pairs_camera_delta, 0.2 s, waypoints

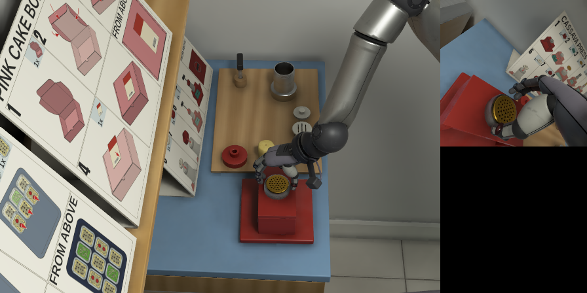R 120 75 1555, 3 65 76, -93 -26 26, 55, tips 12 5 104, 21 73 106, 6 73 105, -8 34 54. Base. Camera 1352, -4 -65 -76

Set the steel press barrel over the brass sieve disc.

position x=+0 y=-5 z=-6 grip=+1 thumb thumb_x=+0 thumb_y=+0 thumb_z=+0 index index_x=-1 index_y=+0 index_z=+0 middle middle_x=+0 middle_y=+0 middle_z=+0 ring ring_x=+0 ring_y=+0 ring_z=+2 | base forward=+0 left=+0 turn_left=+0.0
